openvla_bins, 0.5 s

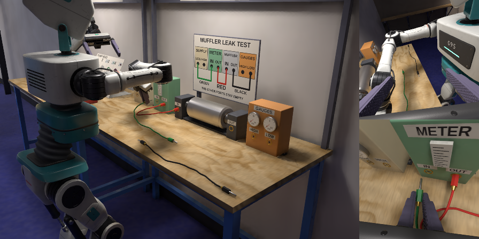R -191 -106 1831, 11 61 79, 72 50 -49, 16. L -369 -321 1604, 43 69 -58, -88 18 -44, 128. Base. Camera 585, 0 -94 -33

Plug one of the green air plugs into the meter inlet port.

135 133 137 129 151 142 1 128 128 128 128 128 128 255 128 128 128
